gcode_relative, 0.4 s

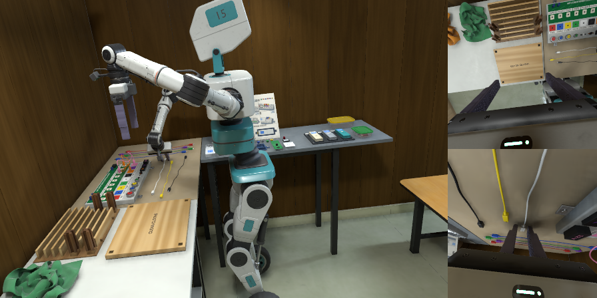R 432 -293 817, -1 -71 -71, 100 -2 1, 27. L 409 380 1189, 0 0 -100, 0 -100 0, 128. Base. Camera 100 1493 1481, -1 -94 -34, -99 5 -10

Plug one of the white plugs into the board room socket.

T1 G91 G1 X0.0 Y0.0 Z0.0 A0.0 B0.0 C0.0 S6.6
